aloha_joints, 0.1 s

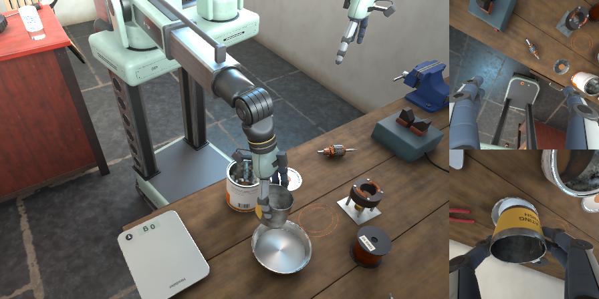R joints 10 89 193 6 -70 -126, 736 -264 159, 33 5 -94, -40 91 -10, 71, tips 0 -54 145, 12 34 147, -12 34 147. L joints -2 109 169 0 -109 106, 606 154 353, 0 0 -100, 26 -97 0, 126, tips 0 75 145, 12 -74 147, -12 -74 147. Torso joints 715. Camera 998 -672 776, -53 49 -70, 67 74 1
[-0.026, 1.905, 0.169, 0.004, -1.906, 1.857, 1.00, 0.000, 0.075, 0.145, 0.012, -0.074, 0.147, -0.012, -0.074, 0.147, 0.173, 1.545, 0.193, 0.111, -1.219, -2.196, 0.56, 0.000, -0.054, 0.145, 0.012, 0.034, 0.147, -0.012, 0.034, 0.147, 0.715]

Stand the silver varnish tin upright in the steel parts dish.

[-0.026, 1.905, 0.169, 0.004, -1.906, 1.857, 1.00, 0.000, 0.075, 0.145, 0.012, -0.074, 0.147, -0.012, -0.074, 0.147, 0.179, 1.543, 0.194, 0.130, -1.214, -2.194, 0.45, 0.000, -0.018, 0.141, 0.012, 0.008, 0.140, -0.012, 0.009, 0.140, 0.715]
